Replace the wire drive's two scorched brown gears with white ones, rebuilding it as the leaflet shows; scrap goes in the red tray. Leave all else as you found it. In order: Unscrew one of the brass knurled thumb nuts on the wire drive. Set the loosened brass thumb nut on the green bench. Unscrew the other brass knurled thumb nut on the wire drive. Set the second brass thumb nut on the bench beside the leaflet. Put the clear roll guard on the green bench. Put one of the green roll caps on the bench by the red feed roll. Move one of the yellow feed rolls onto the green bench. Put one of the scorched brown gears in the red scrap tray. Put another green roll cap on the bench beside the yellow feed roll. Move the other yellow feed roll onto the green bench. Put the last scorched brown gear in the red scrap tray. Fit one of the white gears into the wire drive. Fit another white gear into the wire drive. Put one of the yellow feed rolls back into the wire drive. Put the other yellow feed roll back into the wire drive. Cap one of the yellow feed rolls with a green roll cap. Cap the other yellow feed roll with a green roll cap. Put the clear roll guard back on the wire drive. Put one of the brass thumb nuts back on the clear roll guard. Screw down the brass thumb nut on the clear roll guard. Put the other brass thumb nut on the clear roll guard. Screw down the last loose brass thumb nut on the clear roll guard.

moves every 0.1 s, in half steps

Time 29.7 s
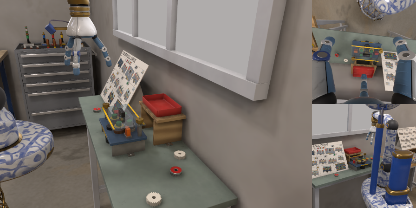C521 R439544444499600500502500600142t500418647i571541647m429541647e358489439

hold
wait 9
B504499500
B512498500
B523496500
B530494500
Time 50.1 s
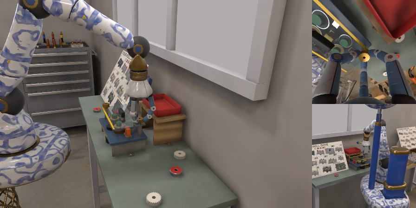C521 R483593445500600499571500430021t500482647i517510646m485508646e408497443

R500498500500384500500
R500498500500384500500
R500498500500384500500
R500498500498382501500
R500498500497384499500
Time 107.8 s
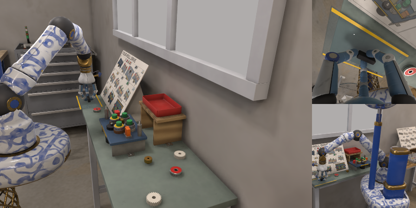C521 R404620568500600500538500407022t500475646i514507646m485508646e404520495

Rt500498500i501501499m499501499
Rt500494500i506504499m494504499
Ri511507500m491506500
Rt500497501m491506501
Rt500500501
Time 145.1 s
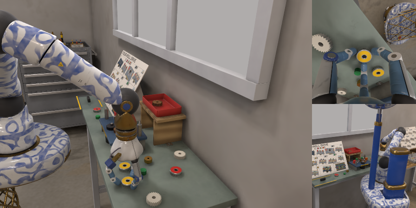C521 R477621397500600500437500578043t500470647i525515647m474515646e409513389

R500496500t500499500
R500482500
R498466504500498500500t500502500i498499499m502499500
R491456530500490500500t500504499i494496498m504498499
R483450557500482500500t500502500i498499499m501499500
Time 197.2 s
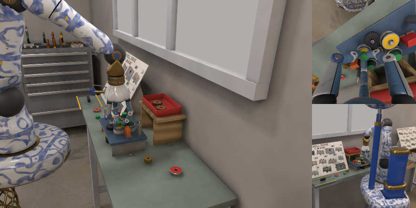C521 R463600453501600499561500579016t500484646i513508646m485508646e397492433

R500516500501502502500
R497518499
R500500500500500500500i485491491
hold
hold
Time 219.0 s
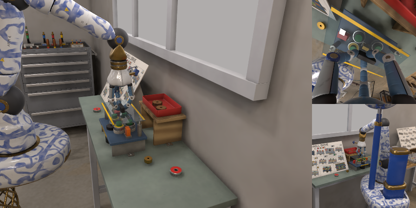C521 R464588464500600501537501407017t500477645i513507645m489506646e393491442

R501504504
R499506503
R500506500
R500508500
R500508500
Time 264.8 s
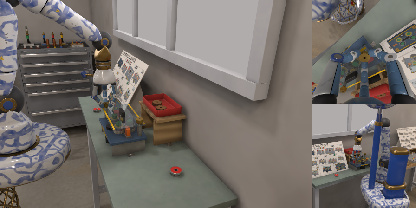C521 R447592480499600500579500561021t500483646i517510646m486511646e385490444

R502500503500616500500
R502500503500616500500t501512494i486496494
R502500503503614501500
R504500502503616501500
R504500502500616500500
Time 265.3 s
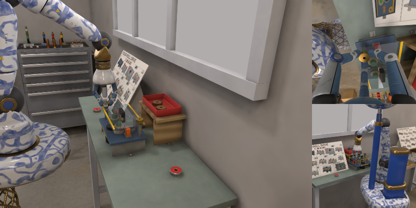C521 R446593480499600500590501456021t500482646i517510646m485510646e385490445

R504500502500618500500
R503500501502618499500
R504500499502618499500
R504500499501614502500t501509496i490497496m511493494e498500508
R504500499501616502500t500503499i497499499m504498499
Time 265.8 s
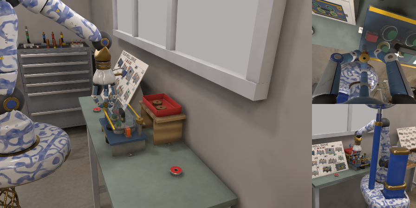C521 R447593480499600500499500400021t500483646i516511646m484510647e384490445

R503500501500600500500t500499500i501500500m500501500
R502500499500516500500i501500500m500501500
R502500499499428498500t500498500i502501500m499501500
R502500499499390498500t500498500i502501500m499501500
R500500500500384500500t500494500i505503500m496503499
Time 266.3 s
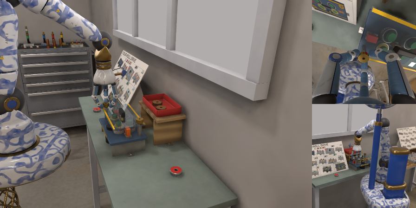C521 R447593480500600500528500404027t500479647i519512646m481512647e384490446

R500500500500384500500t500491499i506503500m494503499
R500498500501384497500t500493499m495502499
R499498498501382497500t500497500
R499500498499384498500
R500500500498386501500
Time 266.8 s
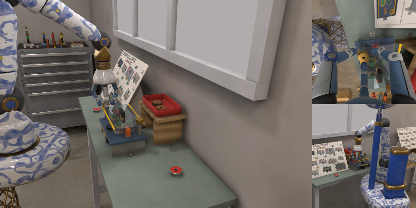C521 R447592480500600500599500484040t500472646i524514646m476514646e384490445

R500500500498384501500
R500500500499384498500
R500500500501384497500
R500498500500384500500
R500500500499384498500
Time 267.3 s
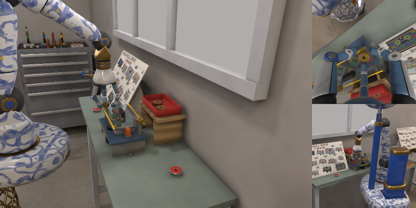C521 R447592480500600501566500575040t500472646i524514646m476514646e384490445

R500500500499384498500
R499498498499384498500
R500500500499384498500
R500500500499384498500
R500500500499384498500
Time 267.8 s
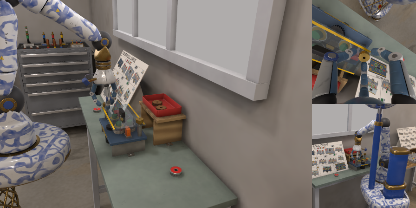C521 R447592480500600501451499587040t500472646i524514646m476514646e384490444

R500500500499384498500t500502500i499499500m501499500
R499500498499386498500t500505500i497498500m503497500
R500498500499384498500
R500498500499384498500t500505500i497498500m503498500
R500500500499394498500t500505500i497498500m504498500
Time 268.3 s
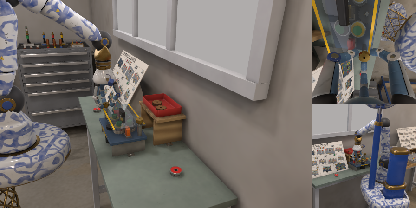C521 R447592480500600501400500495031t500478646i521512646m479512646e385490444

R500500500500434500500t500505500i497498500
R499500498500478500500t500505500i497498500m504498500
Rt500502500i497498500m504498500
Rt500499500i497498501m501499501
R500500500500508500500i496498500m499501500
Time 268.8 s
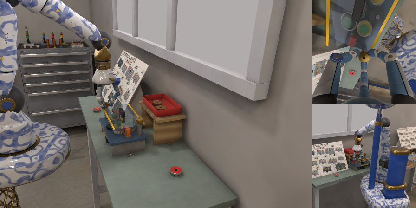C521 R447592480500600501403500477024t500480647i517510647m482510647e385489444

R500498500500550500500t500503499i499499499m503499499
R500496500500594500500t500508497i494497496m508495496
R498498501500612500500t500510496i490495494m512492494
R498498501501616502500t500511496i488495494m512492494
R500498500501616502500t500511495i487494494m512492493
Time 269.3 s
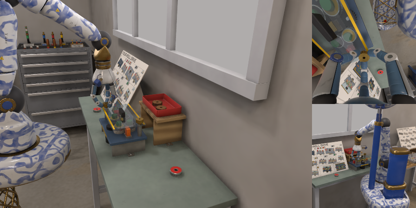C521 R447592480500600500423500564022t500482647i517509646m484510646e384489444

R500498500501618502500t500512495m513492493
R498498501501616502500i487494494m513491493
R498498501501614502500
R500498500500616500500
R501498502500616500500
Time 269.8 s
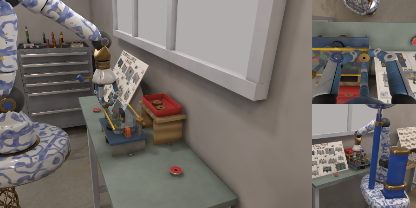C521 R446592480500600499524501597021t500482647i517509646m484510646e384490444

R501498502503618501500
R500498500503618501500
R500498500501616502500
R501498502501614502500
R501498502500616500500
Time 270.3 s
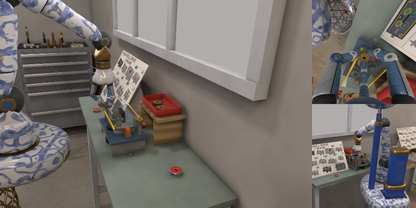C521 R446592480499600500598501521021t500482647i516509646m484510646e385490444

R500498500502618499500
R500498500502618499500
R500498500500616500500
R500498500501614502500
R500498500503616501500
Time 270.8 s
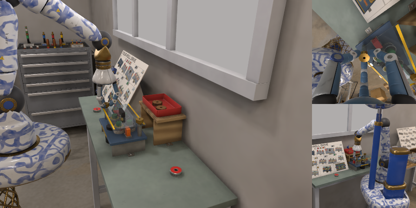C521 R446592480499600500561500421021t500482647i516509646m484510646e385490444

R502498499500616500500e494500506
R500498500500616500500t500509496i490495496m510494495
R500498500500616500500t500503499i497499499m504498499
R501498497500600500500t500499500i501500500m499500500
R500498500500518500500t500499500
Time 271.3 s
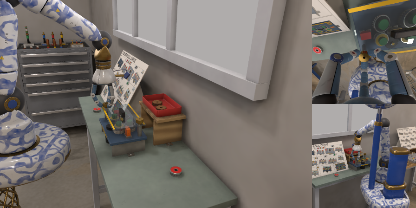C521 R447592480500600500470500405024t500480647i518509647m483511647e384490445

R500500500500428500500t500498499i501501499m498500499
R500500500499390498500i502501499m498501499
R500500500499384498500t500494500i505503500m495503500
R499498498500384500500t500493500i506504500m493504500
R499500498500384500500m495502500
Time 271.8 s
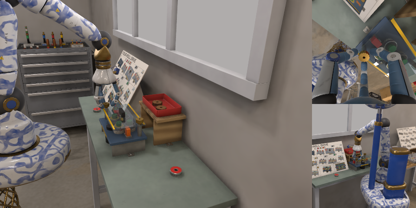C521 R447592480500600500558500418034t500475647i522512646m478513646e384490445

R500500500499382498500i502502500m498501500
R500500500499384498500
R500500500498386501500
R500500500498386501500
R500500500500384500500
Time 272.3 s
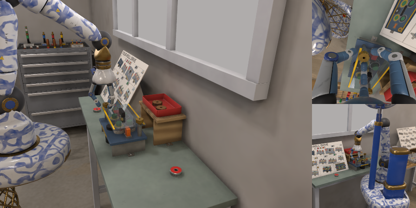C521 R446592480500600500596500528040t500472646i524514646m476514646e384490445

R500498500499384498500
R500498500499384498500
R500500500500384500500
R502500499498384501500
R500500500497384499500
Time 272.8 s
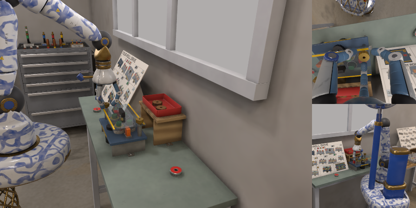C521 R447592480500600500517500599040t500472646i524514646m476514646e384490445

R500500500499384498500
R500500500500384500500
R500500500500384500500
R500498500499386498500t500502500i499499500m502499500
R500498500499386498500t500505500i497498500m504498500
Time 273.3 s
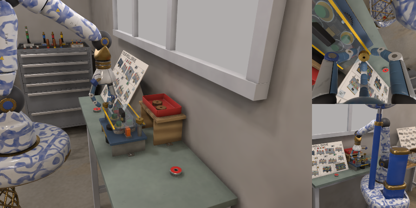C521 R447592480500600500425500567039t500473646i524514646m476514646e384490444

R500500500499384498500m504498500
R500500500500382500500t500504500i497498500m504498500
R500500500500394500500t500504500i497498500m504498500
R500500500499434498500t500504500m504497500
R500500500499478498500t500504500i497498500m504497500
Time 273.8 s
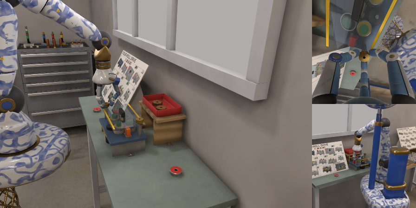C521 R447592480500600500403500477026t500480647i519511646m482510647e385490444

R499498498500496500500t500505500i497498500m504497500
Rt500499500i497498501m499500500
R500500500i496498501
R500500500500510500500t500505498i497498499m506497498
R500500500501550502500t500510496i493496495m511494495
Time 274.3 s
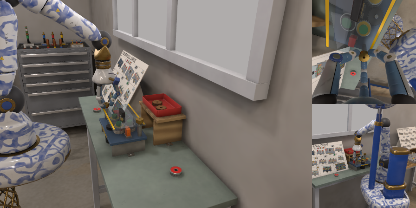C521 R447592480500600500401500485023t500481647i518509647m483510647e385490444

R500500500501594502500t500509497m510494496
R499500498500612500500i491496495m510494495
R499500498500616500500t500509497i490496496m511493495
R499500498501616502500t500510496i489495495m512492494
R499500498501618502500t500511495i488494494m514491493
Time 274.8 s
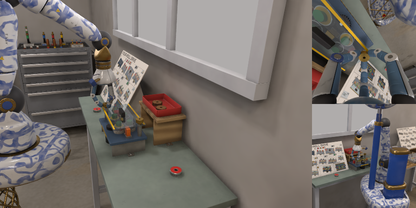C521 R447592480500600500431500572022t500482647i517510646m484510647e385490444

R500500500501616502500t500512495i487493494
R498500501501616502500m514491492
R498498501501616502500t500511495
R500498500500616500500
R500500500500616500500
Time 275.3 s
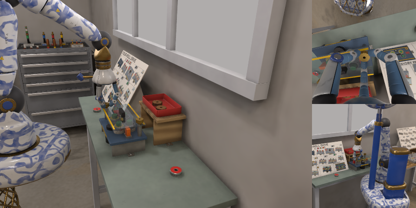C521 R447592480500600500545500589021t500482647i517509646m484510646e384490444

R500500500501618502500
R500500500501616502500
R500500500503616501500
R500498500503616501500
R500498500501618502500
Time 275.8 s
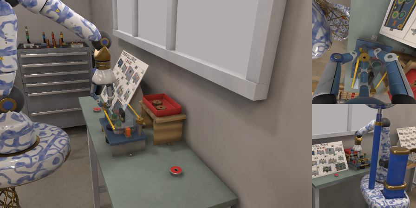C521 R446592480500600501600500498021t500482646i517509646m484510646e384490444

R501500502500616500500
R500500500500616500500
R500500500501618502500i487495494
R500500500501616502500
R502500499500616500500e494500506
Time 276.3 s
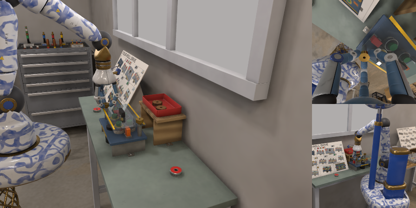C521 R446592480499600500542501409021t500482647i517510646m484509646e385490444

R502500499500616500500t500509497i491495496m511493495
R500498500500616500500t500503499i497499499m504498499
R500500500500600500500t500499500i501500500m500501500
R500500500500516500500i501501500m499501500
R499500498500430500500t500498499i501501499m499501499
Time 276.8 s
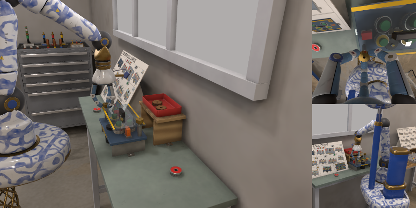C521 R447592480500600500484500401025t500480647i518511647m483511647e384490445

R499500498500392500500t500498500i502501500m498501500
R500500500499384498500t500494500i505503500m495502500
R500500500499384498500t500492500i506503500m494503500
R500500500500382500500t500494500i504502500
R500498500500384500500i502501500
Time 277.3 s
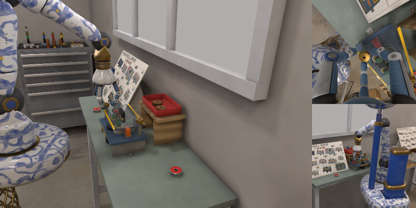C521 R446592480500600500582500442039t500472647i524513646m477514646e384490445

R502498499499386498500
R500500500499384498500m499500500
R500500500500384500500
R500500500500384500500
R500500500499384498500
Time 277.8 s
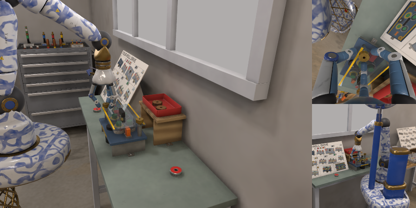C521 R446592480500600500588500548040t500472647i524514646m476514647e384490445

R500500500499384498500
R500500500500382500500
R502500499500384500500
R500500500499384498500
R500500500499384498500
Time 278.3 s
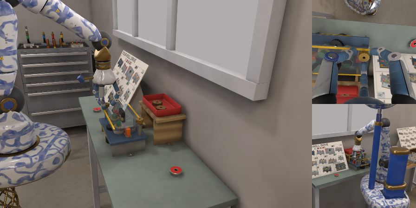C521 R447592480500600501494499600040t500472647i524514646m476514647e384490444

R500498500499384498500
R500498500499384498500
R500500500499384498500t500503500i498499500m502499500
R500500500499386498500t500506500i496498500m504498500
R500500500499384498500m504498500
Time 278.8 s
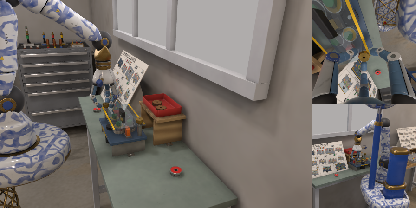C521 R447592480500600500408500539034t500476647i522512646m478513647e385490444

R499500498499384498500t500506500i496498500m504498500
R500500500499394498500t500505500i496498500m504498500
R500498500500434500500t500505500i496498500m504498500
R500498500500478500500t500501500i496498500m504497500
R500500500500496500500i496497500m504497500
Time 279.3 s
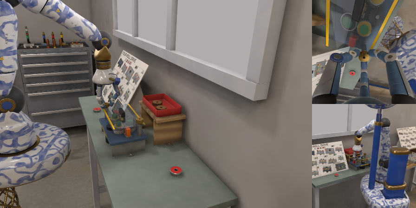C521 R447592480500600500403500477024t500480647i517510647m482510647e385490444

Rt500505498i497498498m504498498
R500500500t500509496i492495495m508496495
R500500500500508500500t500513495i488493493m513493493
R500500500500550500500t500513494i487492493m513492493
R500500500500594500500t500512495
R500500500501614502500
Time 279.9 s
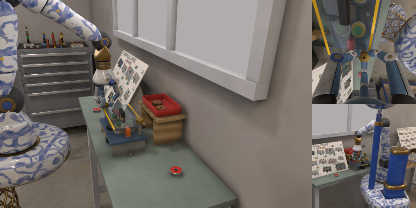C521 R447593480500600500401500514021t500482647i517509646m484510646e385490444

R498500501501616502500
R498500501500616500500
R500500500500616500500
R500500500503616501500
R500500500503616501500
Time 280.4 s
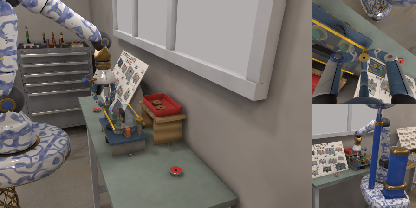C521 R447593480500600500470500595021t500482647i517509646m484510646e384490444

R500500500501616502500
R500500500501616502500
R500500500501616502500
R500500500501616502500
R501500502501616502500
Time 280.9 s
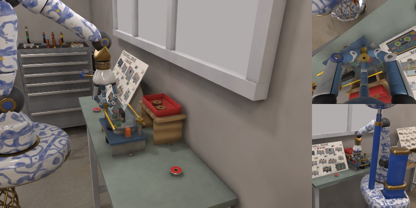C521 R446593480500600500572500569021t500482647i517509646m484510646e385490444

R500500500502616499500
R500500500502616499500
R500500500501616502500
R500500500501616502500
R500500500501616502500
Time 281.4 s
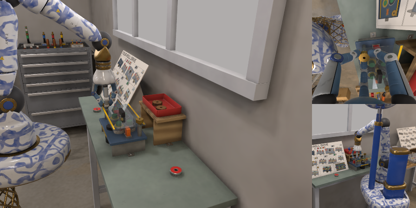C521 R446593480500600500594500465021t500482647i516509646m484510646e385490444

R500500500502616499500e496500508
R500500500500616500500
R500500500501616502500i487494494m512491494
R502500499501616502500t500508496i490495495m509493495
R500500500500616500500t500503499i497498499m503498499
